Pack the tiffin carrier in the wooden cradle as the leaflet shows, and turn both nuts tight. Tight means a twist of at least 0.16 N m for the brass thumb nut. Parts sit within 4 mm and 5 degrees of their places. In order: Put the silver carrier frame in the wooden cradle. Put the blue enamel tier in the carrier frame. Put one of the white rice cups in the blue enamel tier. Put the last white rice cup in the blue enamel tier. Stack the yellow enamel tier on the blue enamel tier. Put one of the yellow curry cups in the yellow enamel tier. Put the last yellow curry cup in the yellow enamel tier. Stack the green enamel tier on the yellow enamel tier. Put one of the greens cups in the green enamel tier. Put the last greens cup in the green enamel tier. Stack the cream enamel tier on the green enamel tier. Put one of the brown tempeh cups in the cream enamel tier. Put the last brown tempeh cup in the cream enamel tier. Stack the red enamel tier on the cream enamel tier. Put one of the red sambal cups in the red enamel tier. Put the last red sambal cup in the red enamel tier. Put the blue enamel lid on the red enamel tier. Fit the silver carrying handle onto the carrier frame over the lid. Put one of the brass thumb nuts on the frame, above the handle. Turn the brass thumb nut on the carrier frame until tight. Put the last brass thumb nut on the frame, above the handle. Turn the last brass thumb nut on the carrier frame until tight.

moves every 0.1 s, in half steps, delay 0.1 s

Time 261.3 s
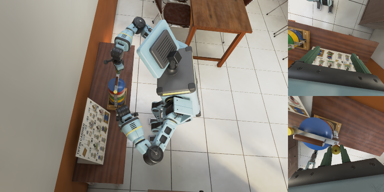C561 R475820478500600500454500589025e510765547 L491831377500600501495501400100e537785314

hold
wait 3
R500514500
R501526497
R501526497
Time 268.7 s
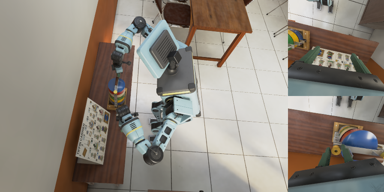C561 R475829478500600500550500413034e510763546 L491831377500600501495501400100e537785314

R499500498500390500500e495516503
R500502500499390498500
R500500500500390500500
R500500500500390500500e495518503
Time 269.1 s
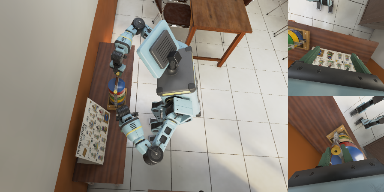C561 R475829478499600500598501478034e509768547 L491831377500600501495501400100e537785314

R500500500502390499500
R499500498500392500500e497512502
R500500500499392498500
R500500500500390500500
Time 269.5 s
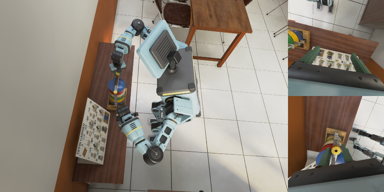C561 R475829478500600500582500557034e508771547 L491831377500600501495501400100e537785314

R500500500500390500500e496514500
R500500500502390499500
R500500500502390499500e498508501
R500500500500390500500
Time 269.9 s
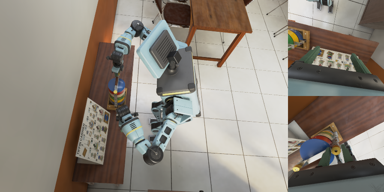C561 R475829478500600500504500600034e507774548 L491831377500600501495501400100e537785314

R500500500500390500500
R500502500501392497500e497516502
R500500500500424500500
R500498500500468500500
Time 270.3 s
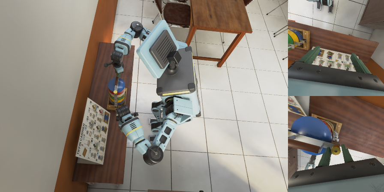C561 R475829478500600500443500582034e506777548 L491831377500600501495501400100e537786314

R500498500
R500502500500500500483
hold
hold
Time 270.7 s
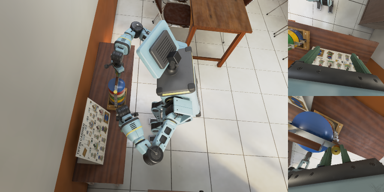C561 R475829478500600500442500581025e506777548 L491831377500600501495501400100e537785314

hold
hold
R500500500500532500500
R500500500500576500500e503490501
R500500500500602500500
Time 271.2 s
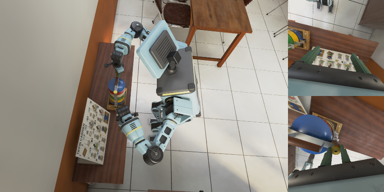C561 R475829478500600500466500594025e506776548 L491831377500600501495501400100e537785314

R500500500500608500500e502484496
R500500500501608502500
R500500500501608502500e504482500
R500500500499608503500
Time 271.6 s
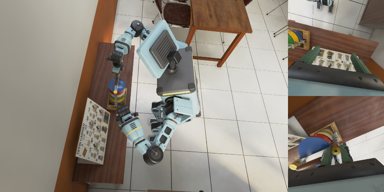C561 R475829478500600500554500584025e507773548 L491831377500600501495501400100e537785314

R500500500501608502500e503484498
R500500500500608500500
R500500500498610501500e505482497
R500500500501610502500
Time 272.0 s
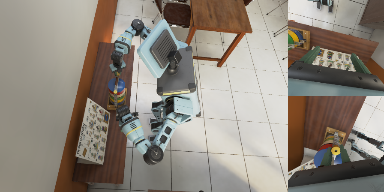C561 R475829478500600500598500519025e508770547 L491831377500600501495501400100e537785314

R500500500501608502500e505482497
R500500500499608503500
R500500500499608503500e506478494
R500500500501608502500
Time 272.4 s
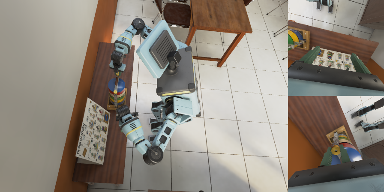C561 R475829478500600500581500442025e509766546 L491831377500600501495501400100e537785314

R500500500501610502500
R500500500501610502500e506480494
R500500500501608502500
R500500500501608502500e509472492
